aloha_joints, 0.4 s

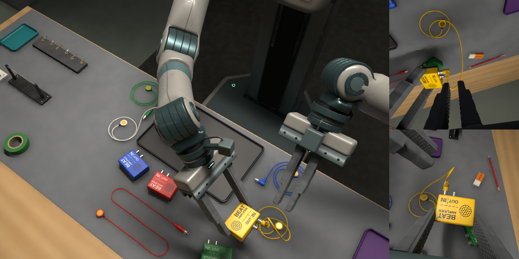R joints 56 -13 -32 67 47 -87 139, 702 228 112, 10 63 -77, 99 -7 7, 69. L joints 56 52 -50 130 -141 95 -128, 643 300 185, 70 6 -71, 6 99 14, 15. Torso joints 673. Camera 954 306 863, -43 -31 -85, -58 82 -1
[0.985, 0.914, -0.865, 2.274, -2.459, 1.661, -2.241, 0.12, 0.972, -0.226, -0.557, 1.163, 0.818, -1.523, 2.420, 0.54, 0.673]

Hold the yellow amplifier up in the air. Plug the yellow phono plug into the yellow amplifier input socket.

[1.095, 0.907, -0.798, 2.345, -2.315, 1.808, -2.218, 0.12, 0.873, -0.097, -0.560, 1.510, 0.860, -1.766, 2.544, 0.46, 0.673]
